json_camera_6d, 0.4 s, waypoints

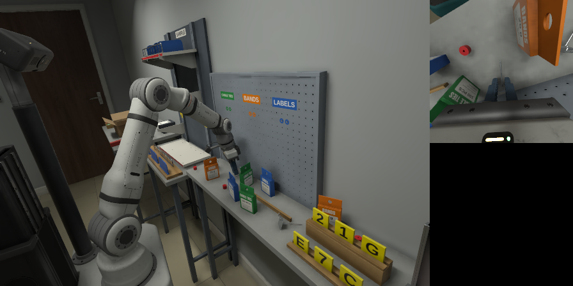R 93 128 1072, 29 89 37, -21 -31 93, 15. Base. Camera 543, -13 -93 -35
{"arm": {"position": [0.093, 0.128, 1.072], "rotation": [-0.933, 0.345, -0.099, -0.214, -0.312, 0.926], "gripper": 0.015}, "base": [0.000, 0.000, 0.000]}

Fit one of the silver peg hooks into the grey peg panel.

{"arm": {"position": [0.097, 0.147, 1.079], "rotation": [-0.934, 0.348, -0.085, -0.202, -0.315, 0.927], "gripper": 0.000}, "base": [0.000, 0.000, 0.000]}
